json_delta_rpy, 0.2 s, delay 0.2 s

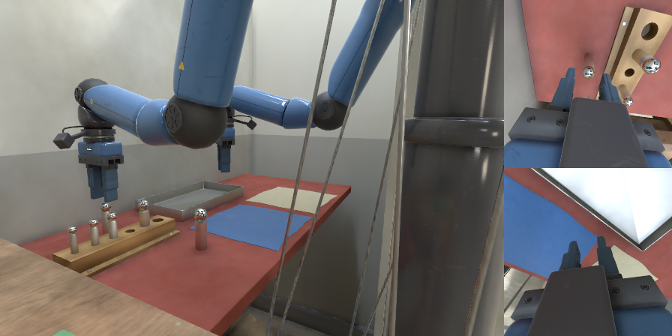R 501 -15 932, 0 0 -100, 94 -35 0, 29. L 474 331 905, 0 0 -100, -92 -40 0, 40. Base. Camera -253 458 1082, 78 -60 -17, -61 -79 1

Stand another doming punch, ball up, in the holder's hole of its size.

{"left": {"position": {"x": -0.1, "y": -0.2, "z": -15.0}, "rotation": {"roll": -0.1, "pitch": 0.2, "yaw": 0.0}, "grip": 0.12}}
